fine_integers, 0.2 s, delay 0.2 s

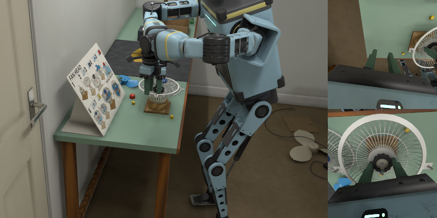R 380 48 109, 0 0 -100, 10 99 0, 51. L 464 259 207, 0 1 -100, -49 -87 -1, 31. Base. Camera 733 1821 991, -19 -86 -48, -98 18 6
38019,4837,10932,1645,31330,-32,5127,46416,25904,20689,-30336,7907,-30,3119,0,0,0

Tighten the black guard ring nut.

37934,4790,10923,14547,27898,-126,6627,46407,25879,20711,-30332,7904,-34,3119,5,6,1
